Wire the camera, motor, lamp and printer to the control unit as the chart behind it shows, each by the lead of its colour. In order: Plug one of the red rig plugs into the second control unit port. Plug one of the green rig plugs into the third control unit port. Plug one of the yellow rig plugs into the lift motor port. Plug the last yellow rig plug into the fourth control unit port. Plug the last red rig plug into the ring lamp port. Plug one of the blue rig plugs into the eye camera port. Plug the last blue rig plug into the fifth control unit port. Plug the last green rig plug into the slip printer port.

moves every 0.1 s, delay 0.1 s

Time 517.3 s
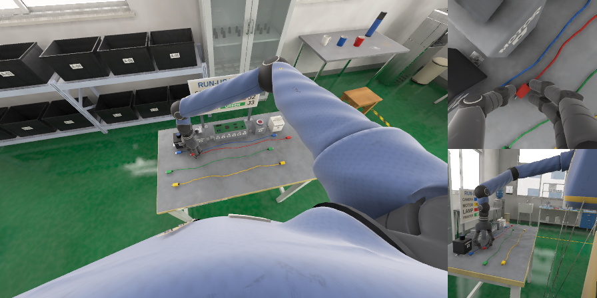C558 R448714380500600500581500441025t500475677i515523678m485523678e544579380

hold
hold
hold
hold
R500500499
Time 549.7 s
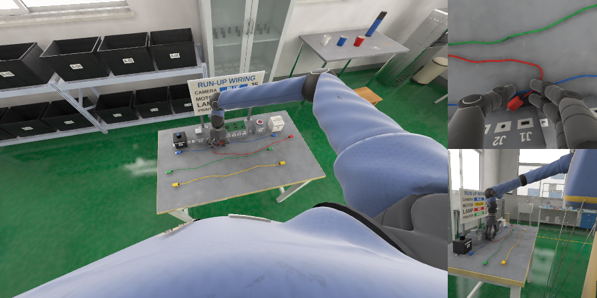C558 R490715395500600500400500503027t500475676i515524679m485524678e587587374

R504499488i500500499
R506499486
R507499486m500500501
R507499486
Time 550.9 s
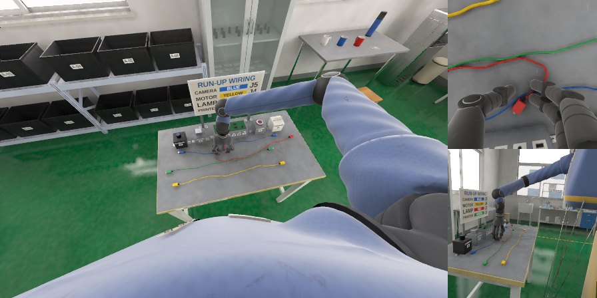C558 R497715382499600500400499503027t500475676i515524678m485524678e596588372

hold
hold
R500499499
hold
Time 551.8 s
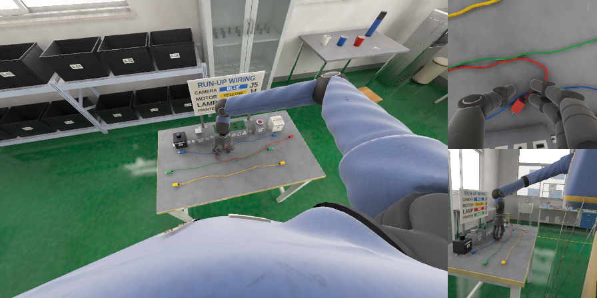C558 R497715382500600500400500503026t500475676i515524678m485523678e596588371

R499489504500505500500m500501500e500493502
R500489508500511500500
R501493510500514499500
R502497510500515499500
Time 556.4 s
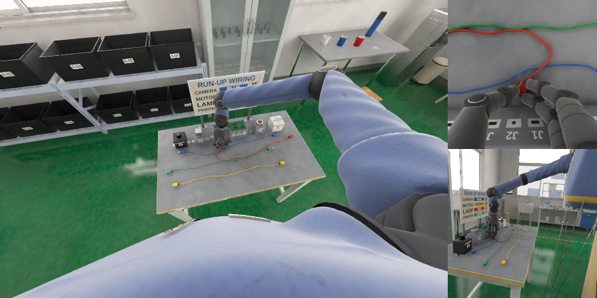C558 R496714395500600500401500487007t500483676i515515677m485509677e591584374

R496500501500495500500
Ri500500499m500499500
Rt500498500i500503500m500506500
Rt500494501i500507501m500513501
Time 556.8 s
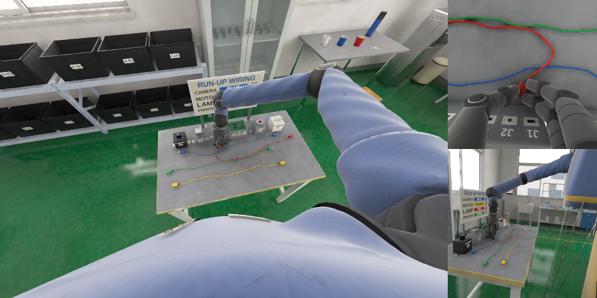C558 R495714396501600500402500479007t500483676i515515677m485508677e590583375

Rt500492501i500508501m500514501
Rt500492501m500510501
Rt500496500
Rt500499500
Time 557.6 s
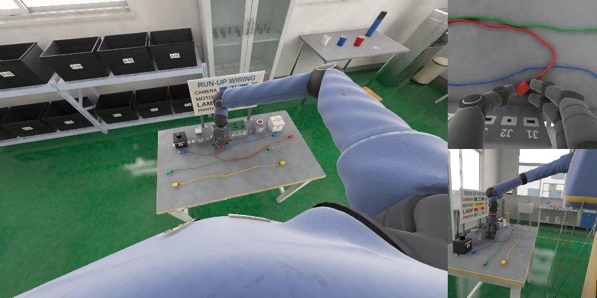C558 R495713396500600500402500479027t500474677i515524678m485523678e590583375

R500490491500496500500
R500493491500496500500
R500495493500498500500
R499497495500499500500
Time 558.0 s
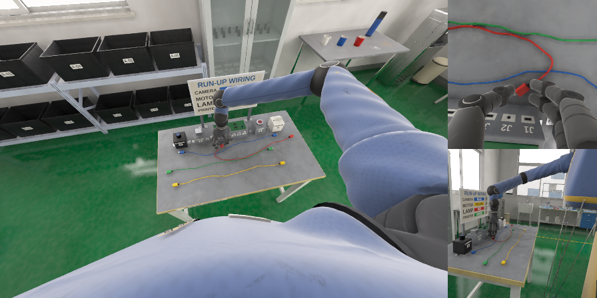C558 R495710393500600500403500475027t500474677i515524678m485523678e592581375

hold
hold
hold
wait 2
R499500500500502500500t500498500i500502500m500503500
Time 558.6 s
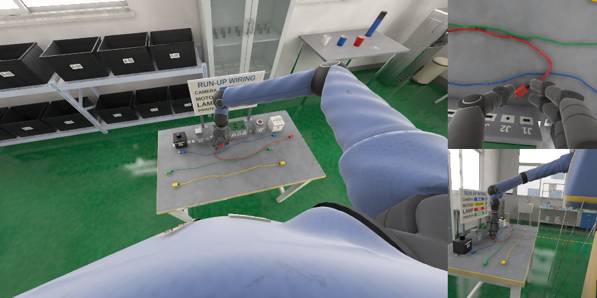C558 R495709392500600500403500474027t500474677i515524678m485523678e592581375

R498502501500505500500
R497503501500508500500i500502500
R497503501501511500500
R498503501501512500500e499505499
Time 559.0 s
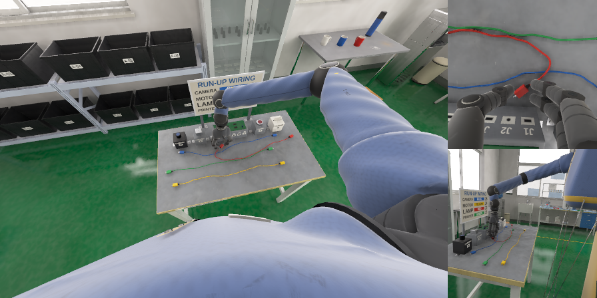C558 R495710393500600500402500479030t500473677i515525678m485526678e591582374

R499503500500512499500
R499503501500511500500
R499504501500509500500
R500506502
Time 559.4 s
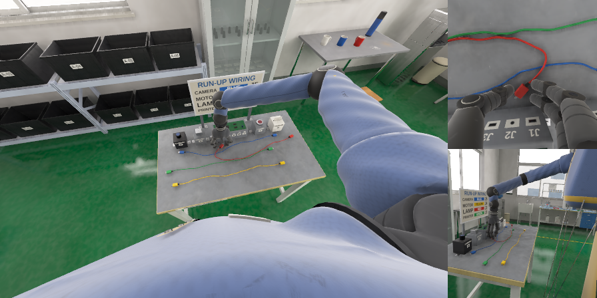C558 R494712394500600500400500497031t500473677i515526678m485526678e591584374

R500507502
R500505502
R499502501
hold
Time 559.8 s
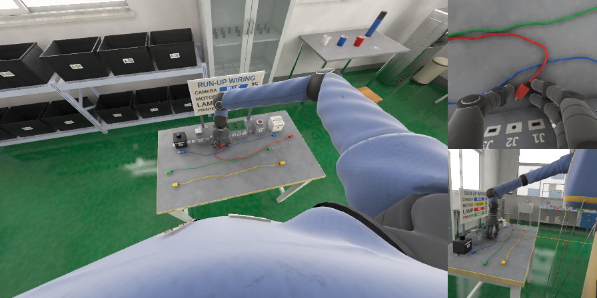C558 R495715395500600500400500503031t500473677i515526678m485526678e590586374

Rt500504500i500496500m500496500
Ri500495500
Rt500505500m500495500
Rt500505500i500495500m500495500
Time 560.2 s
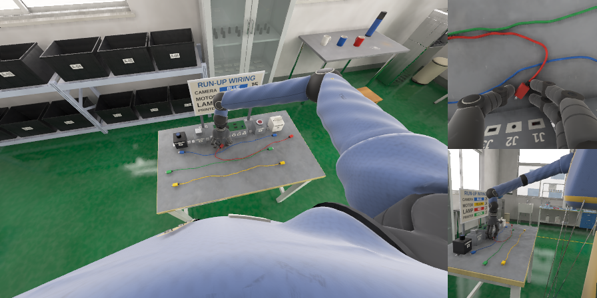C558 R495715395500600500400500503027t500474677i515523678m485524678e590586374

Rt500505500i500495500m500495500
Rt500505500i500495500m500495500
Rt500505500i500495500m500495500
Rt500506500i500495500m500495500
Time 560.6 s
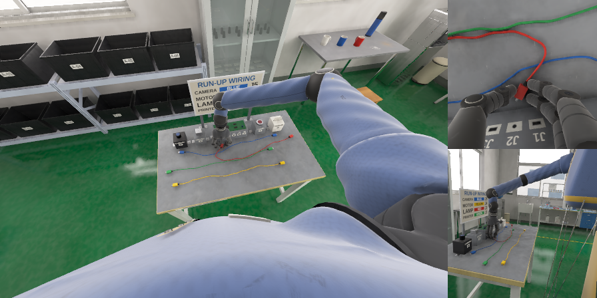C558 R495715395501600500400501503018t500478677i515518678m485518678e590586374

Ri500495500m500495500
Rt500501499i500500499m500495500
Rt500505498i500496498m500497499
Rt500510496i500493497m500494497
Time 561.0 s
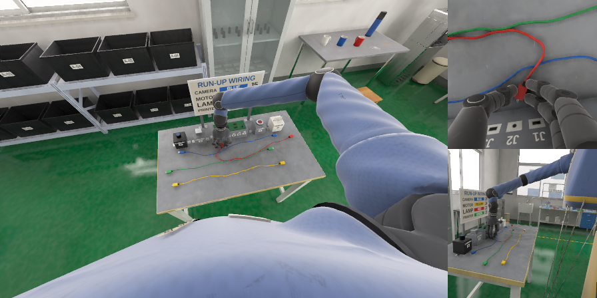C558 R495715396501600500400501503013t500479678i515515679m485514679e590586374

Rt500515495i500490497m500492496
Rt500515495i500490497
hold
Rm500491497
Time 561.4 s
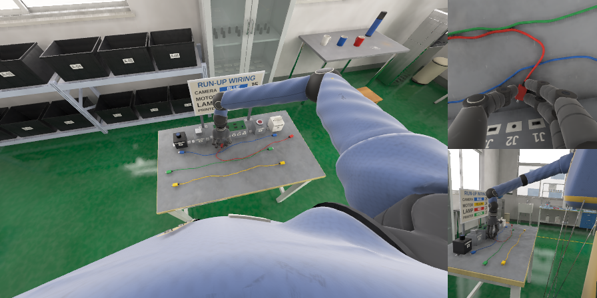C558 R495715395501600500400501503011t500480676i515514678m485513678e590586374

hold
hold
R499500499t500512496i500492497m500493497
R499498499t500505498i500499499m500499499
Rt500498500i500506500m500506500
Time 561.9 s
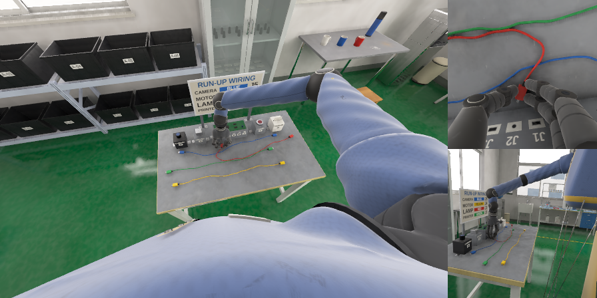C558 R495715395500600500400500503011t500481677i515514678m485514678e590586374

R500498499t500495500i500508500m500508500
R501498500t500494500i500508500m500508500
R501499501t500496500i500505500m500505500
R500501501t500499500i500502500m500502500
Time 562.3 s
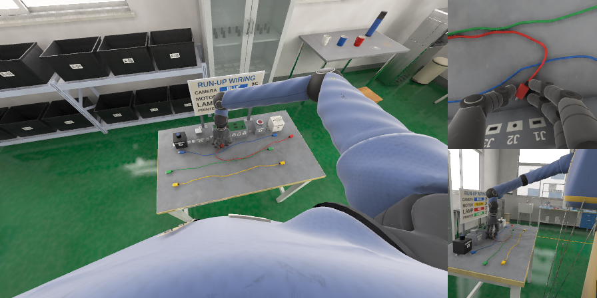C558 R495715395500600500400500503022t500477677i515521678m485521678e591586374

R500502500
Ri500499500
R499501499500501500500t500504500i500495500m500496500
hold
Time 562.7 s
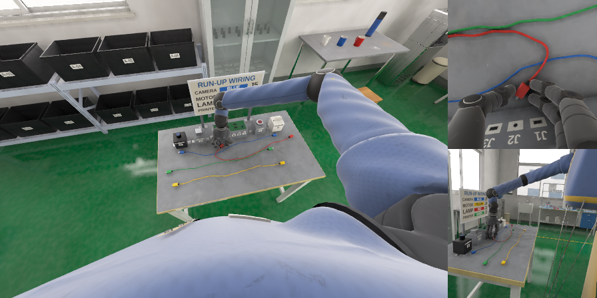C558 R495715396500600500400500503025t500476676i515523678m485523678e591586374

Rt500505500i500495500m500495500
Rt500505500i500495500m500495500
Rt500505500i500500499m500496500
R499502499t500501500i500501500m500495500
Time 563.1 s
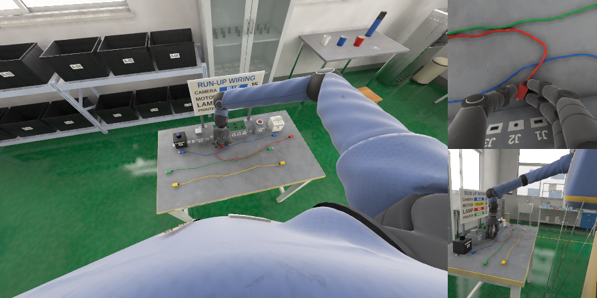C558 R495715396500600500400500504016t500479677i515518678m485517678e590586374

Rm500495500
Rt500501500m500501500
Rt500506498i500497499m500498499
Rt500510497i500493498m500495498
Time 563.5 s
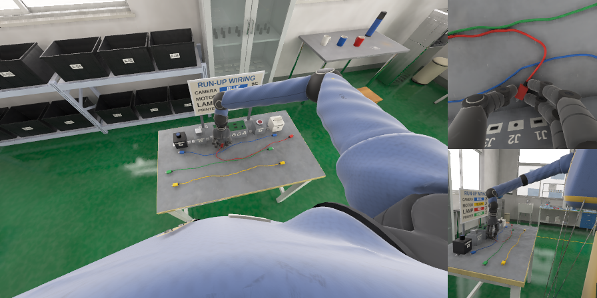C558 R495715396501600500400501504016t500479677i515519678m485515678e590586374

Rt500513495i500491497m500492497
hold
Rm500492497
hold
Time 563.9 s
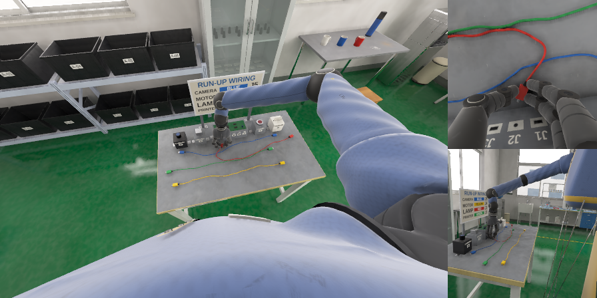C558 R495715396500600500400500504011t500482676i515517678m485514677e591586374

hold
R499498498t500509497i500494498m500493498
R500494497500499500500t500508497m500494498
R500490497500496500500t500507498i500495498
R500487497500493500500m500494498
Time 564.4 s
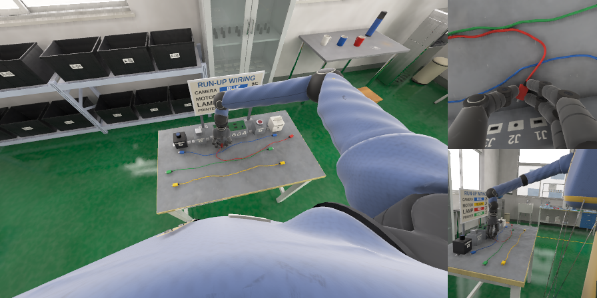C558 R495715396500600500400500503012t500482676i515517678m485515678e591586373

R501487497500489500500e501487503
R503490498500485500500t500506498i500497499m500495498
R504492500500484500500t500504499m500496499
R504493500500484500500
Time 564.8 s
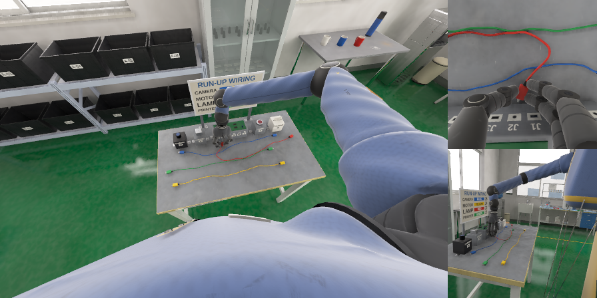C558 R496710395500600500401500486012t500482676i515517678m485515678e592581375

R505493500500484500500t500505498m500495498
R505494500500486500500t500507498i500496499
R504495501500488500500t500506498
R503495501500490500500t500504498i500497499m500496498
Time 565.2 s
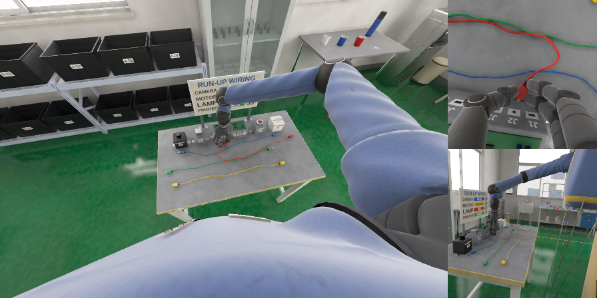C558 R499707395500600500407500463012t500482676i515518678m485515678e594577375

R503495502500493499500m500496499
R503496503500495499500
R501497503
R499498503
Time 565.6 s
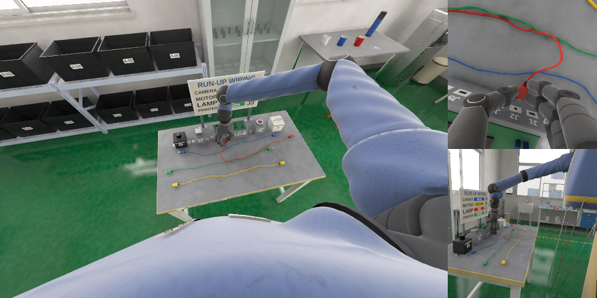C558 R500706397500600500412500453013t500482676i515518678m485516678e595575375

hold
hold
hold
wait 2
R499499500t500507498i500495499m500494498
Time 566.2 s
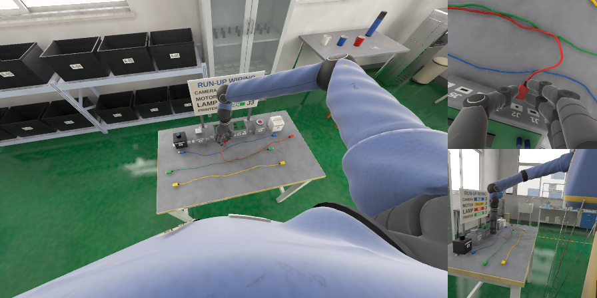C558 R500706398500600500412500452012t500482676i515518678m485516678e595575375

R498499501i500494498m500493497
R497499502500501500500t500508497
R496498503
R496498503500501500500
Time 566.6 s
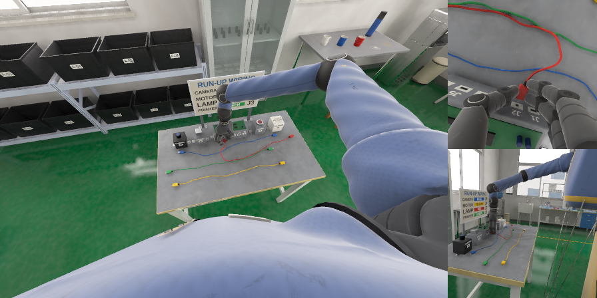C558 R500706399500600500412500453012t500482676i515517678m485515678e594575375

R498499503t500507498
R499499503
R499499503
R499498503
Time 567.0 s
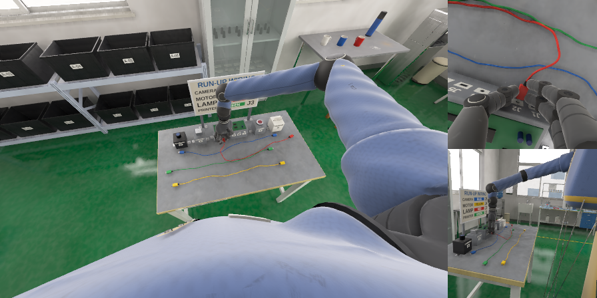C558 R499706401500600500412500453012t500482676i515517678m485515678e593575375

R498498504
R498499506t500509497i500494498m500492498e497498501
R498499507t500510496i500493497m500491497e497498501
R498498508t500511496i500491497m500490497e498498501
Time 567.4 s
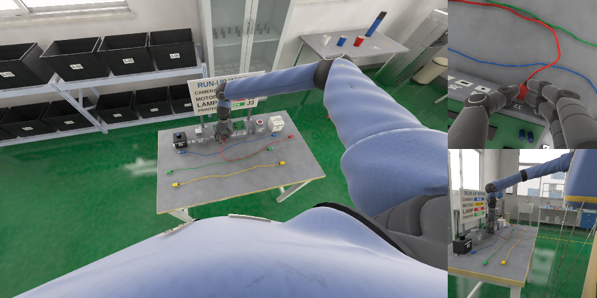C558 R499706402500600499412500453011t500483676i515518678m485516678e592575376

R497498509m500489496
R499499500500500500500
R499499499
hold
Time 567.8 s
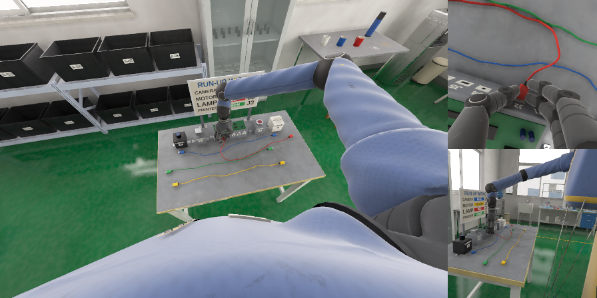C558 R499706403500600499411500454011t500484676i515518678m485516679e592574377

hold
R499498500501500500500
hold
hold
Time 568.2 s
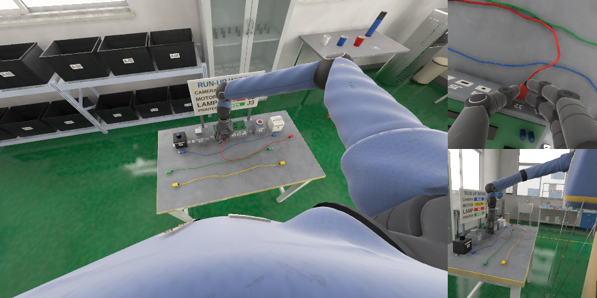C558 R499706402500600500411500454010t500484676i515518678m485516679e592574376

R499498500t500508496i500492497m500490496
R499498499t500503499i500496499m500496498
R499499498t500498500i500499500m500501499
R500499497500502500500t500497500i500501500m500502499
R500500497500503500500t500497501i500501500m500502500
R500500497500503500500t500498501m500502500
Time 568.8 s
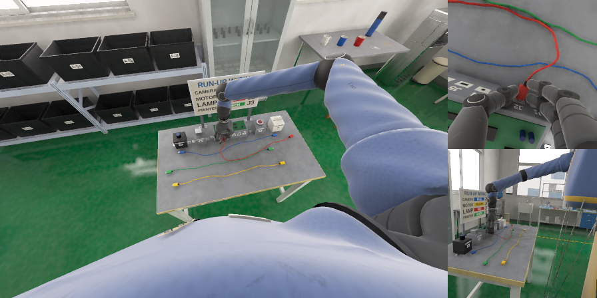C558 R499706402500600500410500456015t500481676i515518678m485518678e593575376

R499500498500503500500m500501500
hold
hold
Rt500506499i500495500m500495500
hold
